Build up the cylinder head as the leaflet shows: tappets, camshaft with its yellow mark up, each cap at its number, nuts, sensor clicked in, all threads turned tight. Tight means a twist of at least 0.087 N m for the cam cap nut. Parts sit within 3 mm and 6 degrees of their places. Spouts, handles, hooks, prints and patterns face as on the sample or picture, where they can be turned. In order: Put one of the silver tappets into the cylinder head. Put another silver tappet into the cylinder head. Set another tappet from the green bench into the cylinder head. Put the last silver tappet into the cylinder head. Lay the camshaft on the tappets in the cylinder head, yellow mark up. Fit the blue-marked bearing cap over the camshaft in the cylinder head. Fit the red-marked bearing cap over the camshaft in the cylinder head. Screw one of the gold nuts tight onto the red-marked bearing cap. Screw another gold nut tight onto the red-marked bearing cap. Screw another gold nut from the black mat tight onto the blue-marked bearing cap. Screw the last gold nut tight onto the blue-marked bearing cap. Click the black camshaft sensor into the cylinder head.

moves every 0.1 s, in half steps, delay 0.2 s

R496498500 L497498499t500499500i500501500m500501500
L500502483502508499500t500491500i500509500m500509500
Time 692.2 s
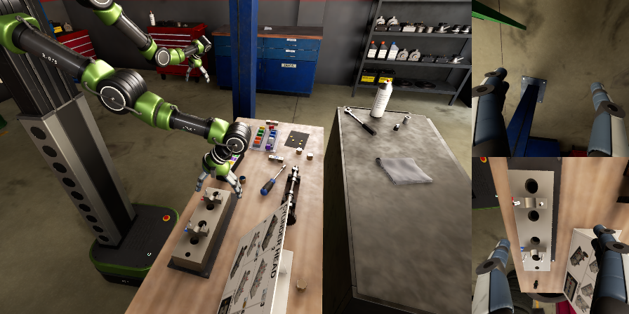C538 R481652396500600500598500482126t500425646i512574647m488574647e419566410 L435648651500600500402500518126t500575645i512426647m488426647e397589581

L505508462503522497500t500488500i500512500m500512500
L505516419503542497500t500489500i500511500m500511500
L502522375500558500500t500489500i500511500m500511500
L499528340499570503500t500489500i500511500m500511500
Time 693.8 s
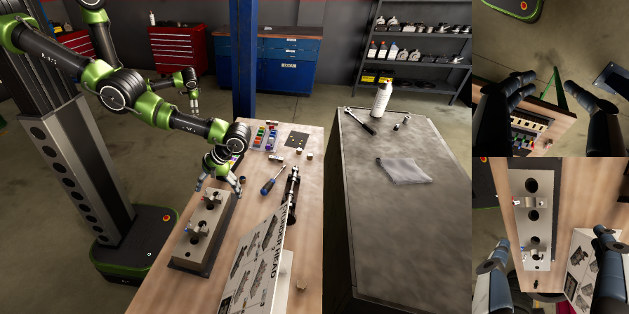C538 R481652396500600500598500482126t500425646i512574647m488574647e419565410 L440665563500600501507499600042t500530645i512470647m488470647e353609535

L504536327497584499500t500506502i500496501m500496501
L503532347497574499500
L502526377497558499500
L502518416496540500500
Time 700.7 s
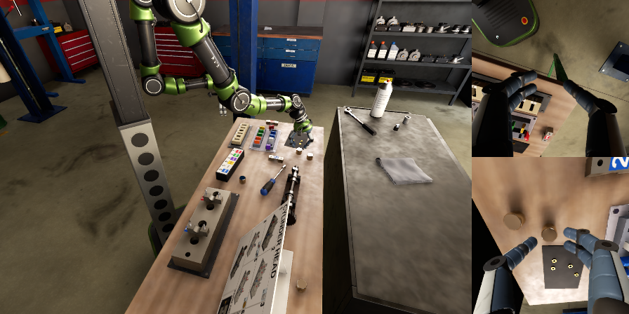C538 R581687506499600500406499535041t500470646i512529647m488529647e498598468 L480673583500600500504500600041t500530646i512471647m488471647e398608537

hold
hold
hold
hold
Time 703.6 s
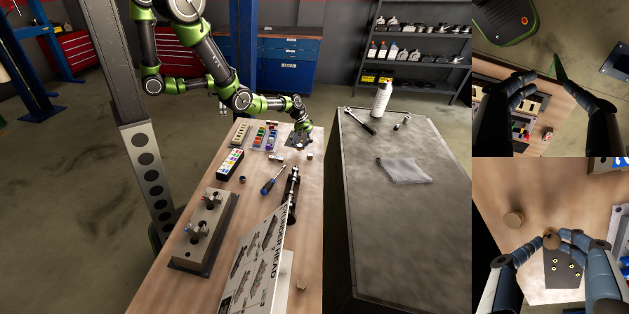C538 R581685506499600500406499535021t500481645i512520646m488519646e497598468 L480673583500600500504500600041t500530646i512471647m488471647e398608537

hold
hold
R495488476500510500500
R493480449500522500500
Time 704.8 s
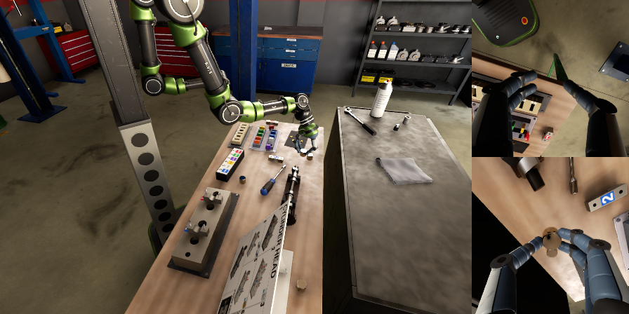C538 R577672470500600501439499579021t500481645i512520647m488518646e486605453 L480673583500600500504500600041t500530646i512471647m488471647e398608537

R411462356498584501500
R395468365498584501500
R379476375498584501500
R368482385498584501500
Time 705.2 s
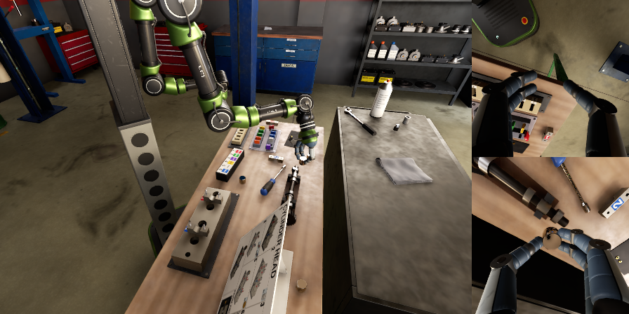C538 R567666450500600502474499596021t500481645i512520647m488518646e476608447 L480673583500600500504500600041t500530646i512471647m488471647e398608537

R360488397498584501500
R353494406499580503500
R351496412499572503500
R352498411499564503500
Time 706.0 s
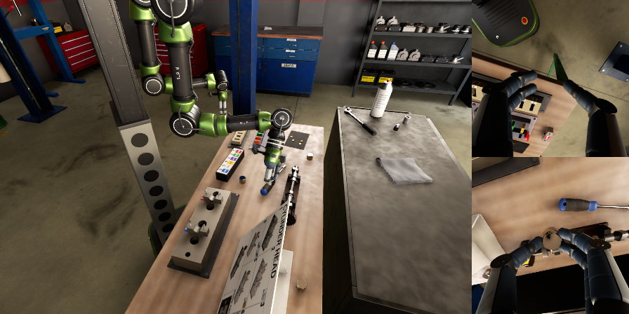C538 R525663417501600501552498585021t500481645i512520647m488518646e447608446 L480673583500600500504500600041t500530646i512471647m488471647e398608537

R341500415498578501500
R340500418498584501500
R341502420496590500500
R343502421496594500500
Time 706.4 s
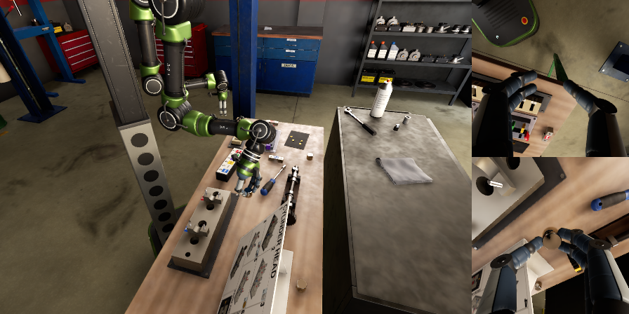C538 R498663400501600501584498554021t500481645i512520647m488518646e440606457 L480673583500600500504500600041t500530646i512471647m488471647e398608537

R346504422496594500500
R356510427496590501500
R386524447499568503500
R420538471502544506500
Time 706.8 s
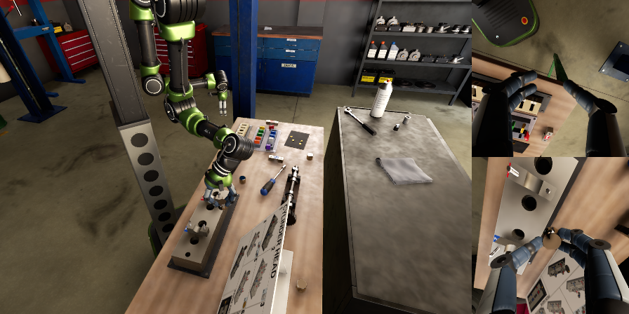C538 R477663389503600499599497513021t500481645i512520647m488518646e449606465 L480673583500600500504500600041t500530646i512471647m488471647e398608537

R453546488504522505500
R476548494
R489534498t500514495i500486495
R496520500
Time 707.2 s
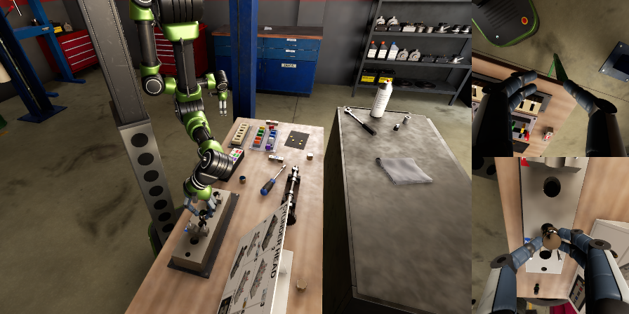C538 R465669384501600500599499488021t500481645i512520647m488518646e454607463 L480673583500600500504500600041t500530646i512471647m488471647e398608537

hold
hold
hold
hold
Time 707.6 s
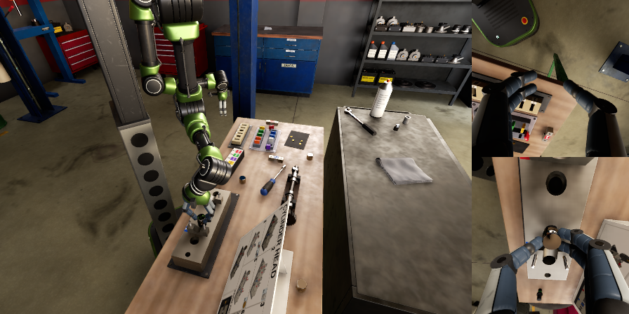C538 R464672384500600500599500487021t500481645i512520647m488518646e454607463 L480673583500600500504500600041t500530646i512471647m488471647e398608537

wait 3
R497500499499500498500
R497500499500500496500
R497502499500500494500
R497502499502500493500
R499506498
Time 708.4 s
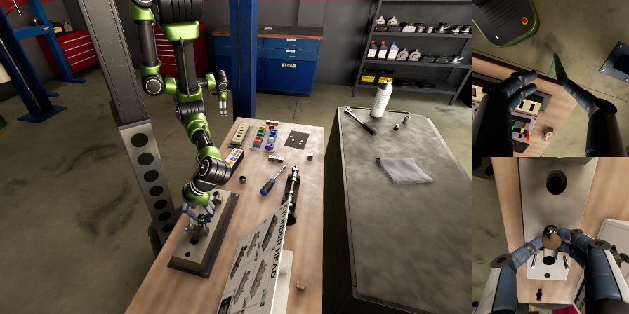C538 R464672384502600500599498488021t500481645i512520647m488518646e455607463 L480673583500600500504500600041t500530646i512471647m488471647e398608537

R499508498500500496500
R499512498
R497514499
R498518501
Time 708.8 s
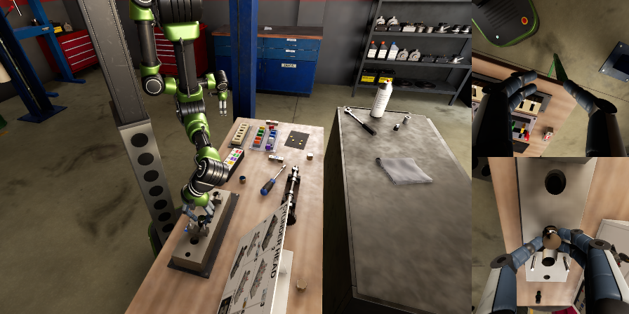C538 R464674383505600501599496488021t500481645i512520647m488518646e455607463 L480673583500600500504500600041t500530646i512471647m488471647e398608537

R498520501
hold
hold
hold
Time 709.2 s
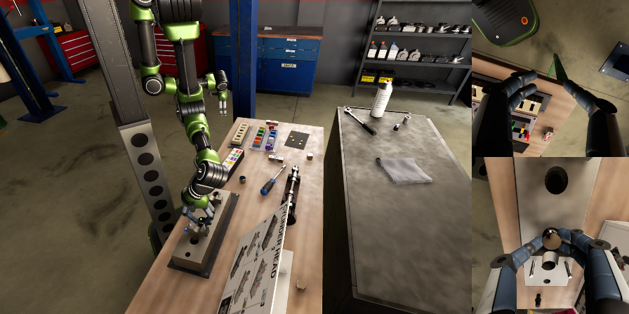C538 R464677383505600501599495487021t500481645i512520647m488518646e455607463 L480673583500600500504500600041t500530646i512471647m488471647e398608537

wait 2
Rt500507498i500492498m500494498
Rt500499500i500499500m500499500
Rt500499500i500502500m500502500
Rt500498500i500503500m500503500
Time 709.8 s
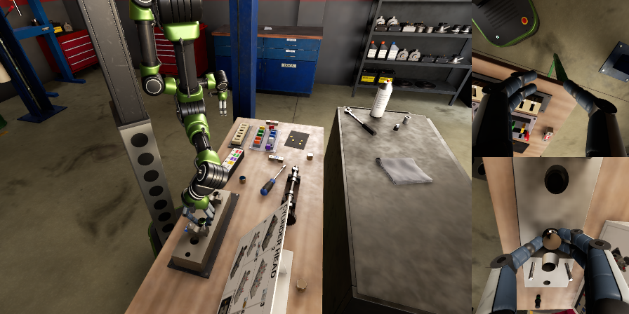C538 R464677383505600501599495488022t500480645i512520647m488519646e455607463 L480673583500600500504500600041t500530646i512471647m488471647e398608537

Rt500498500i500504500m500504500
hold
Rt500498500i500501500
Rt500498500
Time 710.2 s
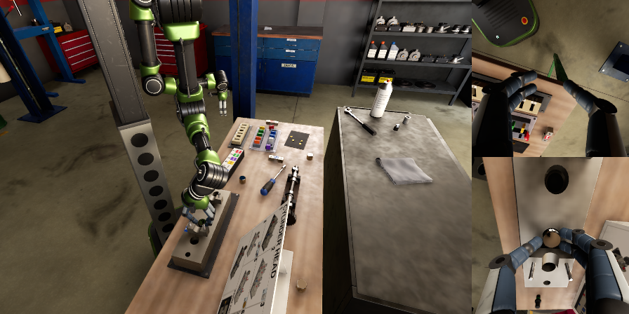C538 R464677383505600501599495488028t500478645i512523647m488522646e455607463 L480673583500600500504500600041t500530646i512471647m488471647e398608537

Rm500501500
hold
Rt500499500
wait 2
R500476500t500495500i500505500m500505500
R505450502500498500500
R535434514500482500500m500505500
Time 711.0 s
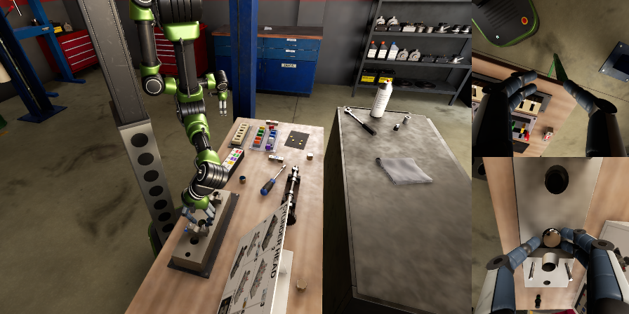C538 R464676383505600501599495487033t500474645i512525647m488524647e455607463 L480673583500600500504500600041t500530646i512471647m488471647e398608537

R574434532500462500500t500498500
R613454549500440500500
R639474560500426500500
R652490566503416501500
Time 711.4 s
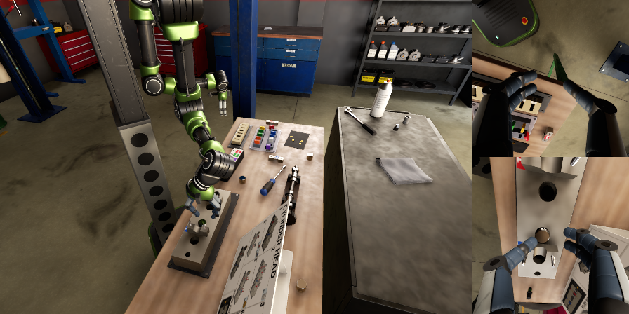C538 R476666389504600501600496509042t500470645i512529647m488529647e450606464 L480673583500600500504500600041t500530646i512471647m488471647e398608537

R659496570503412501500
R662500571502412499500
R665500572501414497500
R666500571501416497500
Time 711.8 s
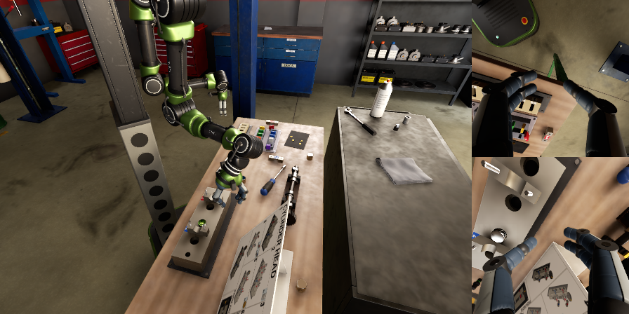C538 R497665398501600503588498548042t500470645i512529647m488529647e443607457 L480673583500600500504500600041t500530646i512471647m488471647e398608537

R666500571501416497500
R665500572501414497500
R665500574501412497500
R665500574501412497500
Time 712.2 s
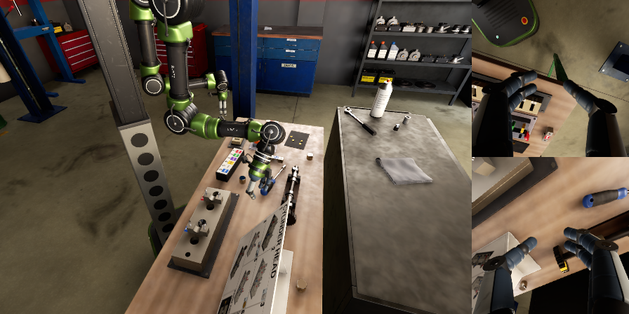C538 R526665411500600503553497585042t500470645i512529647m488529647e451609447 L480673583500600500504500600041t500530646i512471647m488471647e398608537

R665500574501412497500
R662500577501412497500
R657504586499408498500
R650508597499406498500
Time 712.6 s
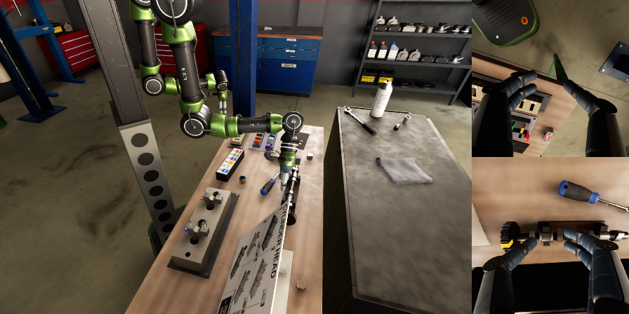C538 R552666423498600503507497600042t500470645i512529647m488529647e466609443 L480673583500600500504500600041t500530646i512471647m488471647e398608537

R641512606499402498500
R627518620500400496500
R613524632500398496500
R594530646500400496500
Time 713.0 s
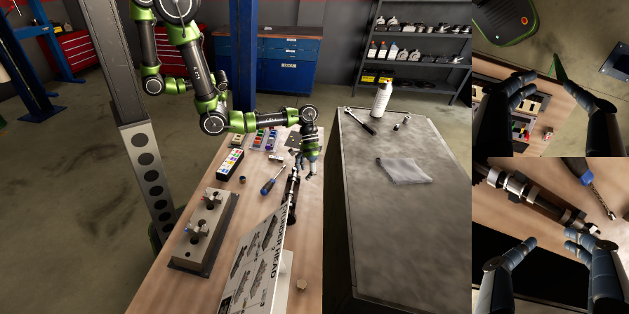C538 R571668438497600501462498593042t500470645i512529647m488529647e480607445 L480673583500600500504500600041t500530646i512471647m488471647e398608537

R578536654500400496500
R560540661501402497500
R548544664503404497500
R539544663503408497500
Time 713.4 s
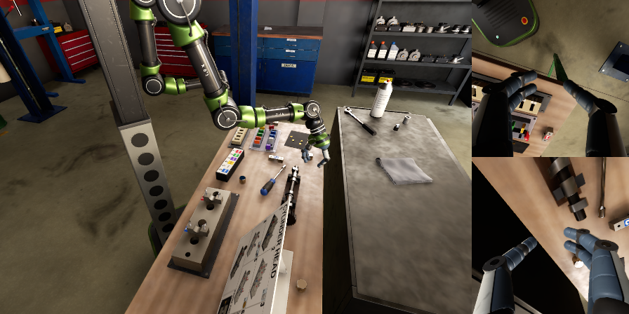C538 R585673462497600500420498560042t500470645i512529647m488529647e489604451 L480673583500600500504500600041t500530646i512471647m488471647e398608537

R533542654503412497500
R526534629503426497500
R519526600503444497500
R513516561503466497500
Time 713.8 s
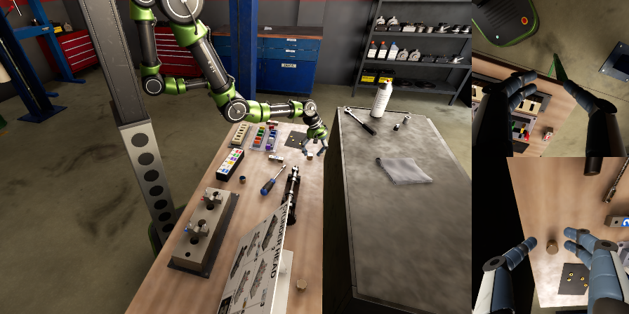C538 R590680486498600499401498516042t500470645i512529647m488529647e496601458 L480673583500600500504500600041t500530646i512471647m488471647e398608537

R506508532501482497500
hold
R499498503
hold
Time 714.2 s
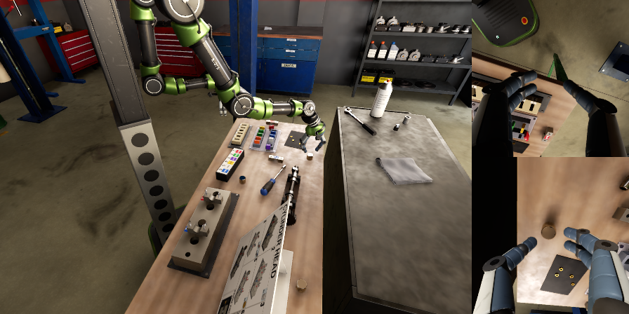C538 R591682494499600500400499501042t500470645i512529647m488529647e499599461 L480673583500600500504500600041t500530646i512471647m488471647e398608537

hold
R502514499
R504530499
R504542499
R501544497502500499500
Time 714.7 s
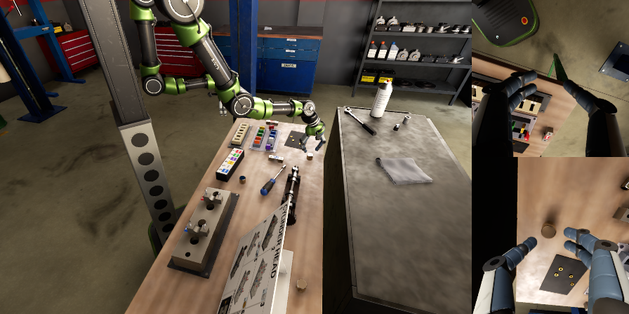C538 R592684494499600500400499501042t500470645i512529647m488529647e500599461 L480673583500600500504500600041t500530646i512471647m488471647e398608537

R499538498
R499528498
R497516499
hold
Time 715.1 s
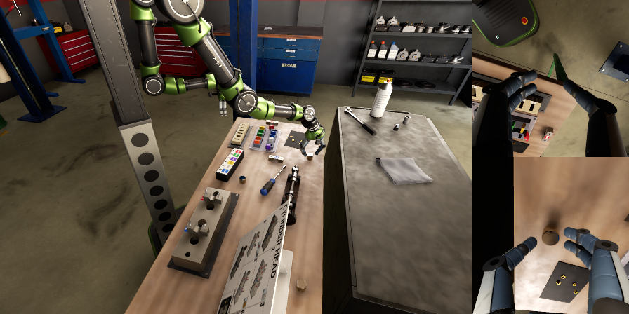C538 R592691494499600500400499501042t500470645i512529647m488529647e504597462 L480673583500600500504500600041t500530646i512471647m488471647e398608537

hold
hold
hold
Rt500505500i500494499m500495500
R498500501
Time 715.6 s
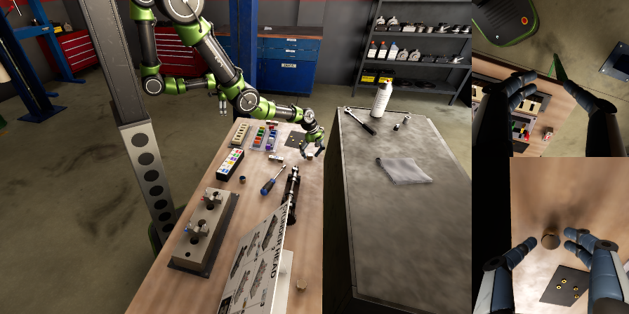C538 R592692494500600500400500501042t500470645i512529647m488529647e504596463 L480673583500600500504500600041t500530646i512471647m488471647e398608537

Rt500505500i500494500m500495500
Rt500505500i500495500m500495500
Rt500505500i500496500m500495500
Rt500505500i500495500m500495500
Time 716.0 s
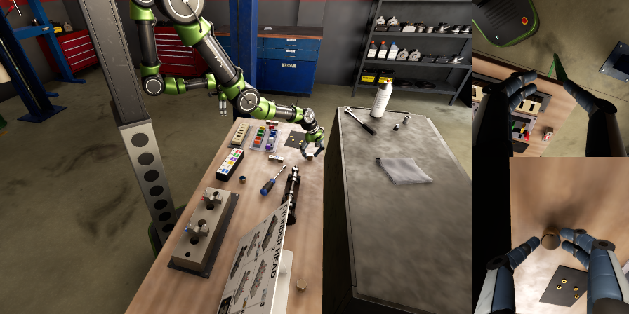C538 R592692494500600500400500501031t500476645i512523647m488524647e505596463 L480673583500600500504500600041t500530646i512471647m488471647e398608537

Rt500505500i500495500m500495500
Rt500499500i500499500m500495500
Rt500501500i500499500m500499500
R497498499t500507497i500495498m500496498
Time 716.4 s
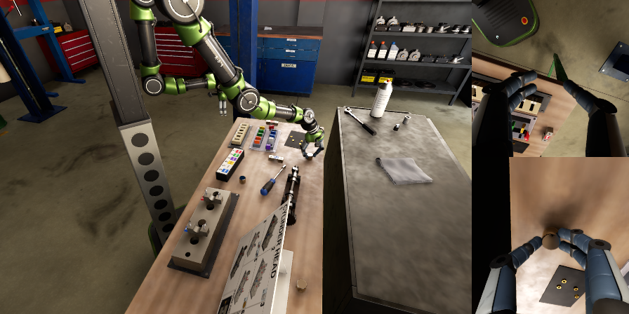C538 R592692494500600500400500501024t500479646i512520647m488519647e505596463 L480673583500600500504500600041t500530646i512471647m488471647e398608537

Rt500514495i500491497m500493497
hold
Rt500511496i500491497m500492497
Rt500510497
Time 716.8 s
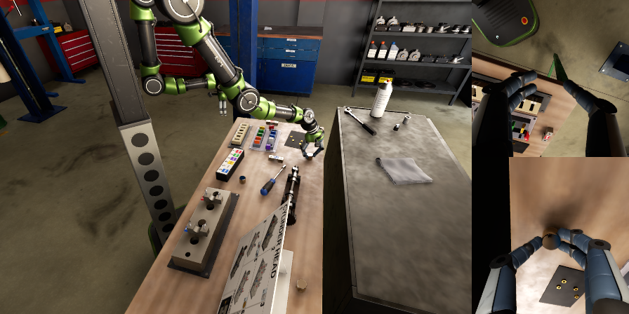C538 R592692494500600500400500501021t500481645i512519647m488519646e504596463 L480673583500600500504500600041t500530646i512471647m488471647e398608537

Ri500490497
hold
hold
hold
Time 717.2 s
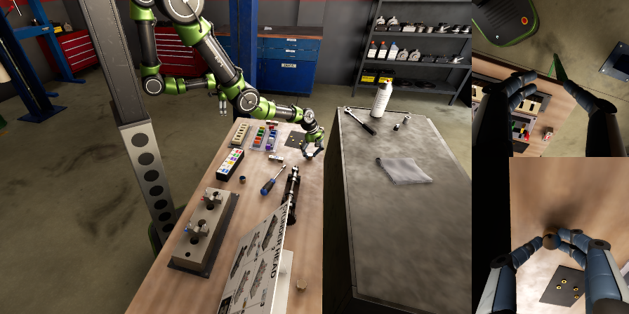C538 R592692494500600500400500501021t500481645i512519647m488518646e504596463 L480673583500600500504500600041t500530646i512471647m488471647e398608537

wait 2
R497494499
R497488499
R497480499
R499472498
R499466498
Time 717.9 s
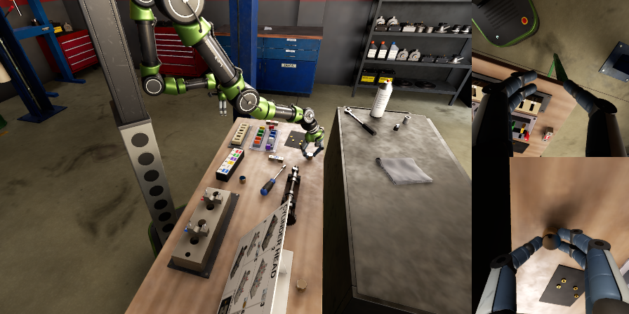C538 R592691494500600500400500500021t500481645i512519647m488518646e503597462 L480673583500600500504500600041t500530646i512471647m488471647e398608537

R497462499t500511496
R497466499t500513495i500489496m500491497
R498476501t500514495i500487496m500489497
Rt500515494i500487495m500489496
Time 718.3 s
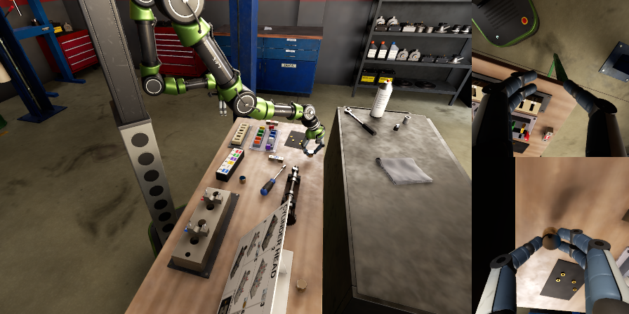C538 R592686494500600500400500501021t500481645i512519647m488518646e501598461 L480673583500600500504500600041t500530646i512471647m488471647e398608537

hold
Rt500514495
hold
hold
B497498503
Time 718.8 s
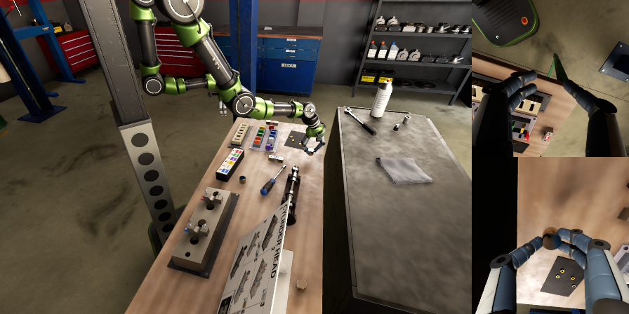C538 R592684494500600500400500501021t500481644i512519646m488518646e500598461 L480673583500600500504500600041t500530646i512471647m488471647e398608537

B490491511
B480481521
B470472531
B463464539
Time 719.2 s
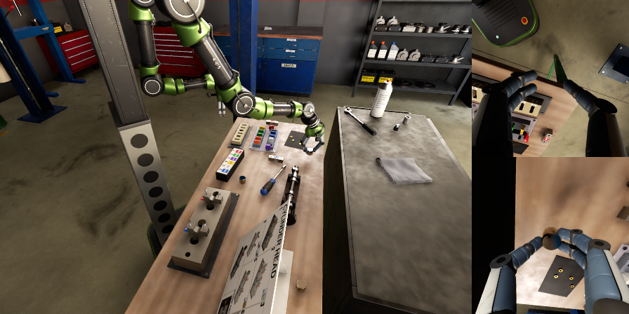C538 R590685496499600500400499497021t500481645i512519646m488518646e499599458 L475674581500600499500501600041t500530646i512471647m488471647e394608531

B459460544
B457458546
B459460545
B464465540
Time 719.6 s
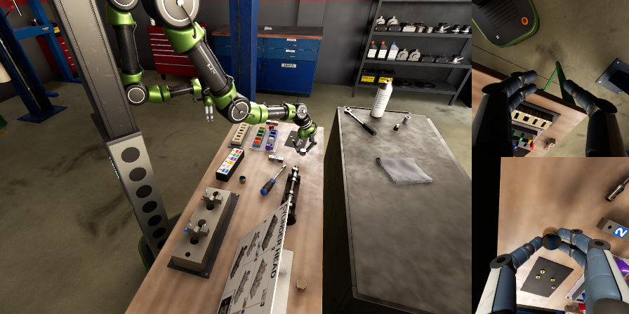C538 R580684492500600501401500485021t500481645i512519646m488518646e494599446 L454673562500600500488500599041t500530646i512471647m488471647e381608504

B471472533
B479480523
B489490512
hold
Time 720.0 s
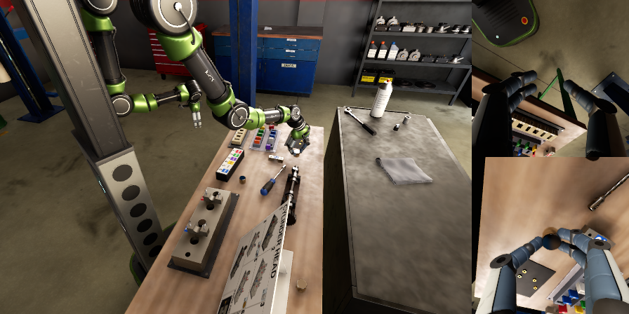C538 R573684491500600501403500474021t500481645i512519646m488518646e493598436 L440673547500600500477500597041t500530646i512471647m488471647e374608483

hold
hold
hold
hold
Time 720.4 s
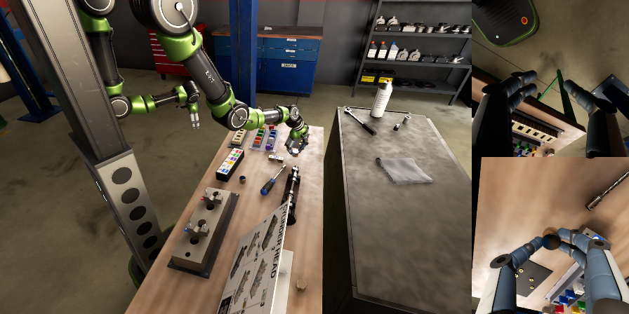C538 R572685493499600500403499474021t500481645i512519646m488518646e493598436 L440674549500600499477501597041t500530646i512471647m488471647e373608482

hold
hold
hold
hold
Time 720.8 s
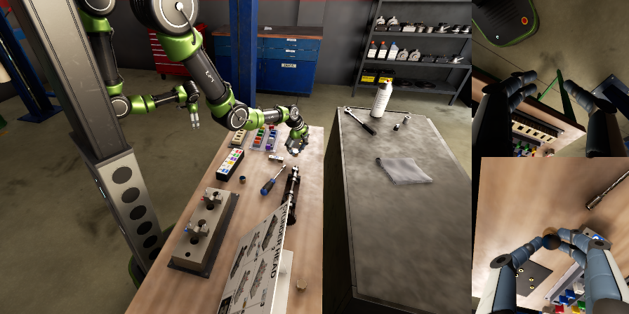C538 R572684492500600501403500474021t500481645i512519646m488518646e492599436 L440673548500600500477500597041t500530646i512471647m488471647e373608482

hold
hold
hold
R494496496
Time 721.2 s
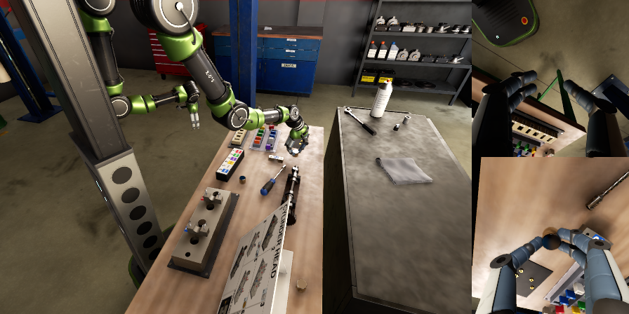C538 R572684492499600500403500474021t500481645i512519646m488518646e492598436 L440673548500600500477500597041t500530646i512471647m488471647e373608482

R479488484500502500500
R456480470500506500500
R426466447500512500500
R399456427500516500500
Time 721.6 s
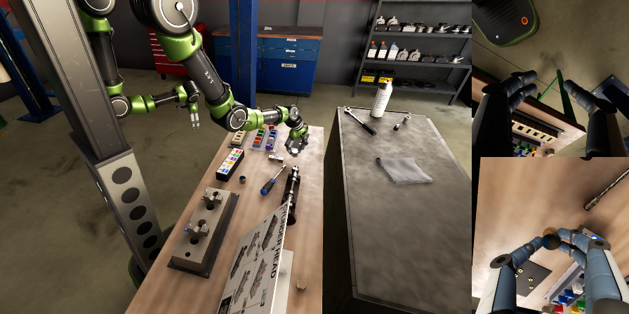C538 R569683489499600500403500476021t500481645i512519646m488518646e489600433 L440673548500600500477500597041t500530646i512471647m488471647e373608482

R378446412500518500500
R368442403500520500500
R363442400500520500500
R363446398500520500500
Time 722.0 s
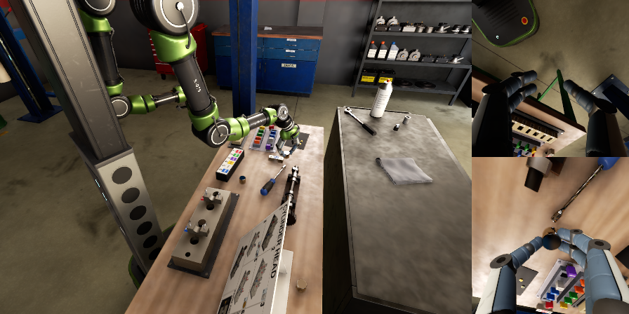C538 R551675476500600501401500485021t500481645i512519646m488518646e471608419 L440673548500600500477500597041t500530646i512471647m488471647e373608482

R361452399498522501500
R358458398498522501500
R357466396498524501500
R357474396499524503500
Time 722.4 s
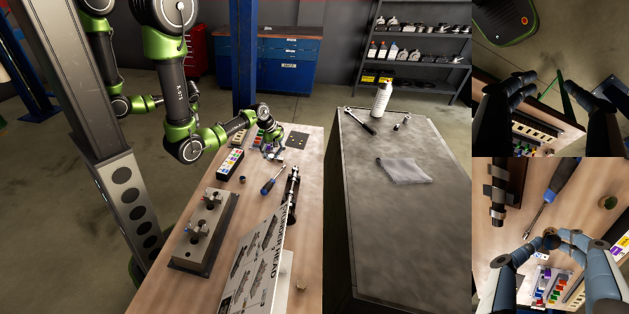C538 R532668462500600501400500495021t500481645i512519646m488518646e451609401 L440673548500600500477500597041t500530646i512471647m488471647e373608482

R357482394501524502500
R357490394501524502500
R357498394498526501500
R357504396498526501500
